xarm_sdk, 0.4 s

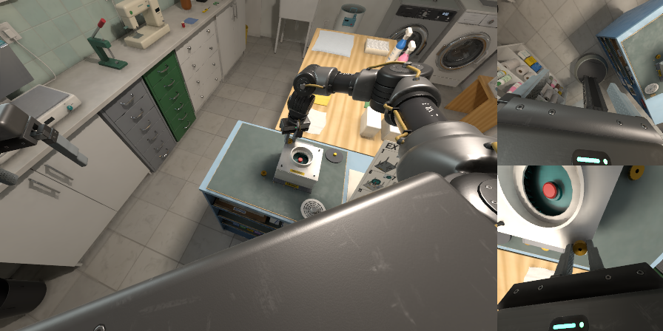R 545 -378 118, 0 0 -100, 17 99 0, 25. L 410 280 452, 0 0 -100, 0 -100 0, 110. Base. Head -20 58. Camera 115 -23 742, 50 -18 -85, -34 -94 0
right.set_servo_cartesian([544.9, -378.4, 118.0, -179.9, 0.0, 170.4])
right.set_gripper_position(192)
left.set_servo_cartesian([410.3, 280.0, 452.5, 180.0, 0.0, 0.0])
left.set_gripper_position(850)
base.move(0.0, 0.0, 0.0)
head.move(-19.9, 58.0)

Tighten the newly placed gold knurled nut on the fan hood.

right.set_servo_cartesian([545.1, -378.5, 118.0, -180.0, 0.0, 149.2])
right.set_gripper_position(0)
left.set_servo_cartesian([410.6, 280.0, 452.6, 180.0, 0.0, 0.0])
head.move(-19.8, 58.0)
